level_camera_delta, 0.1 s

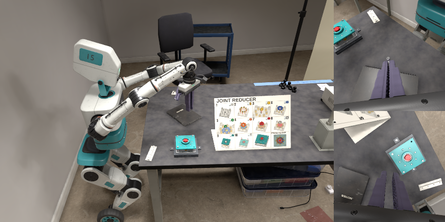R 80 748 1083, 0 100 1, -67 0 -74, 14. L 15 846 1342, -41 70 -59, -82 0 57, 3. Base. Camera 990, -3 57 82, 100 6 0

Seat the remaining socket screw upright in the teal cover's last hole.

R471497535500495500506 L481493478485499510497 B500500500
